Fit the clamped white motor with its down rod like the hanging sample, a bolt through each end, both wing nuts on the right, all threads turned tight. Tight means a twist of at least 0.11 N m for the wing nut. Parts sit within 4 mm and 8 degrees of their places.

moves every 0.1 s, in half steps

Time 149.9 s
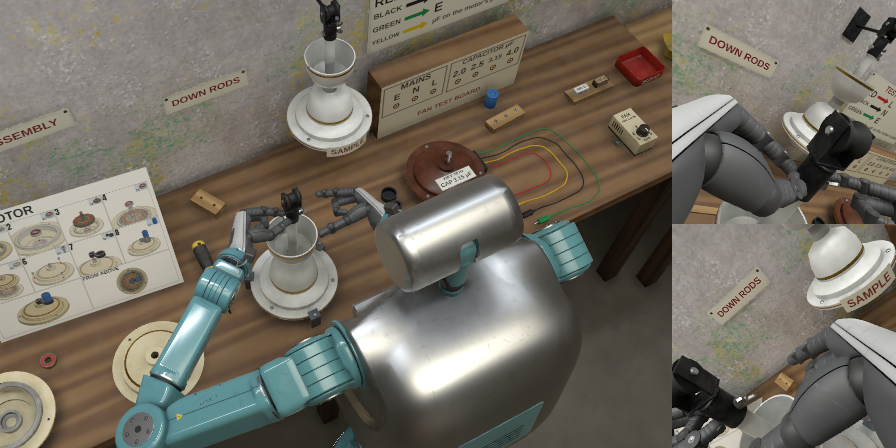C558 R496827462403522488494524597071t515489623i515605624m506544575e594863454 L476824457582530549551500414000t515465624i516445625m507455563e426818344

R500500504502494505500t500511501i500492501
R497500510501486512500t500511501i500489502e538494518
R494500515502474519500t500512500i500488500e559488529
R491500518502466526500t500511500e573482533
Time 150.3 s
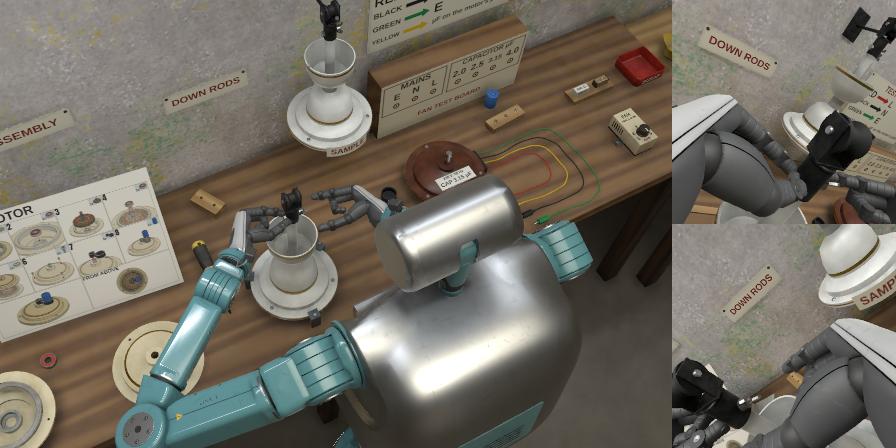C558 R495826463403515479482522596052t516501625i515592627m506544575e601862457 L476824457582530549551500414000t515465624i516445625m507455563e426818344

R491500518508464529500t500511500e570476534
R491498518509466530500t500512500i500495499
R495498513519474528500t500511500i500489500
R500500509528486524500t500510500i500487500
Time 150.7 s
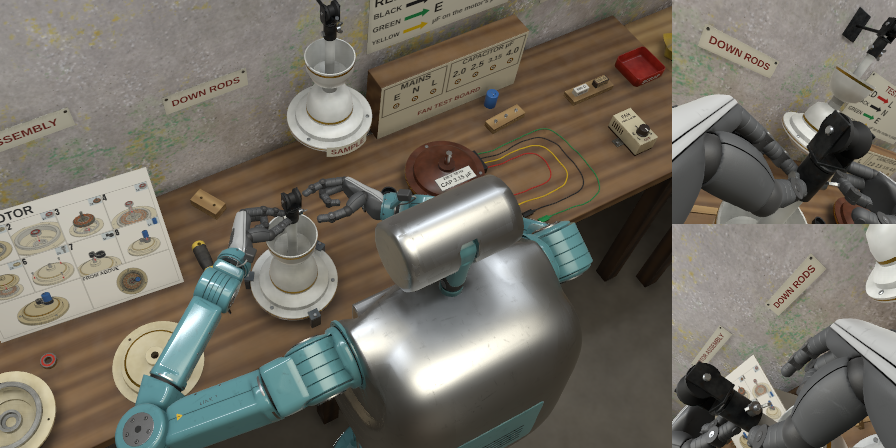C558 R494825465410499457457508590034t516515625i515584625m506544575e613857464 L476824457582530549551500414000t515465624i516445625m507455563e426818344

R501500503528494519500t500509500i500488500
R500498500522498514500t500508500i500488500
R500500500514500507500t500509500i500488500
Rt500510500i500488500
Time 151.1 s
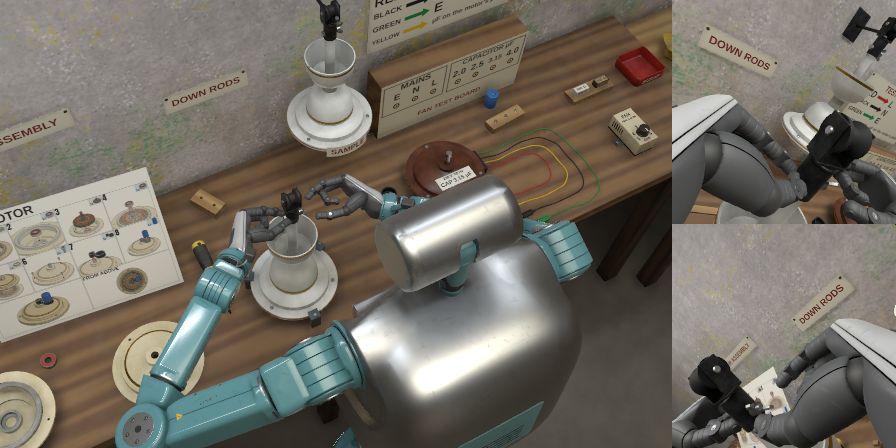C558 R494825465411497454455489589016t515525625i516569625m506544575e614857463 L476824457582530549551500414000t515465624i516445625m507455563e426818344

Rt500503499i500497499m500500499
R501500503t500501500i500499500
Ri500499500
Rt500504499i500495499
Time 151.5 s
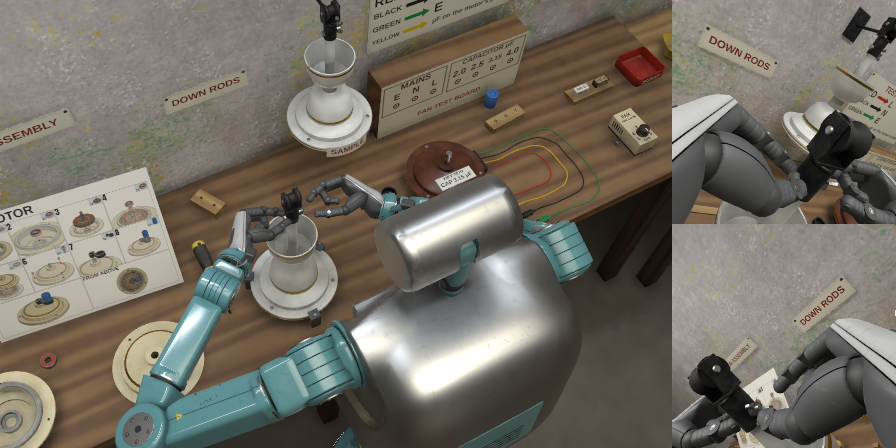C558 R493825465411497455455488589010t515529625i516564625m506544574e614857463 L476824457582530549551500414000t515465624i516445625m507455563e426818344

Rt500502500i500499500
Rt500502500i500499500
Rt500505499i500497499m500500499
Rt499500500i500501500m500500501
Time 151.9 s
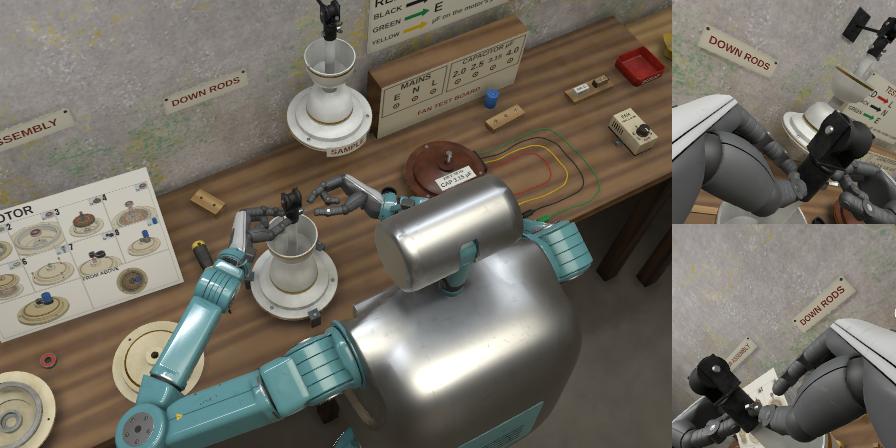C558 R493825465411497455455488589004t516533624i516560624m506544573e614857463 L476824457582530549551500414000t515465624i516445625m507455563e426818344

Rt500504499i500497499m500500499
Rt499499501i499502501m500500501
Rt500501500i500501500
Rt500505499i500497499m500500498
R493500496t500499500i500500501m500500501
R484498492m500500501
